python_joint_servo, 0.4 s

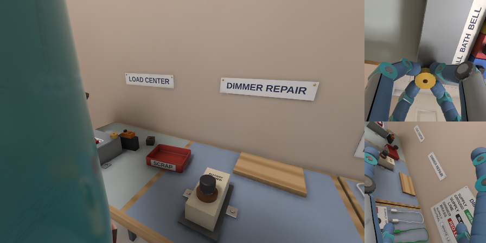R joints 19 54 -3 106 136 -70 25, 402 -237 1166, 3 100 -7, 100 -3 5, 126, tips 0 -73 123, 72 0 123, 0 72 123, -72 0 123. L joints 18 113 -96 70 -16 45 -170, 73 793 928, 0 -1 -100, -8 -100 1, 21, tips 0 16 122, 17 0 122, 0 -18 123, -18 0 122. Torso joints 519. Base. Head 58 21. Camera 125 78 1152, 50 79 -36, 85 -53 0
right.servo_j([0.336, 0.943, -0.046, 1.858, 2.377, -1.221, 0.441])
right.gripper.move(0.126)
right.move_thumb(0.000, -0.073, 0.123)
right.move_index(0.072, 0.000, 0.123)
right.move_middle(0.000, 0.072, 0.123)
right.move_ring(-0.072, 0.000, 0.123)
left.servo_j([0.317, 1.966, -1.681, 1.226, -0.279, 0.777, -2.969])
left.gripper.move(0.021)
left.move_thumb(0.000, 0.016, 0.122)
left.move_index(0.017, 0.000, 0.122)
left.move_middle(0.000, -0.018, 0.123)
left.move_ring(-0.018, 0.000, 0.122)
torso.move(0.519)
base.move(0.000, 0.000, 0.000)
head.move(1.011, 0.367)

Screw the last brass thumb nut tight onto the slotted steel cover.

left.servo_j([0.282, 1.962, -1.651, 1.223, -0.275, 0.773, -2.324])
left.gripper.move(0.033)
left.move_thumb(0.000, 0.023, 0.123)
left.move_index(0.024, 0.000, 0.123)
left.move_middle(0.000, -0.023, 0.122)
left.move_ring(-0.023, 0.000, 0.122)
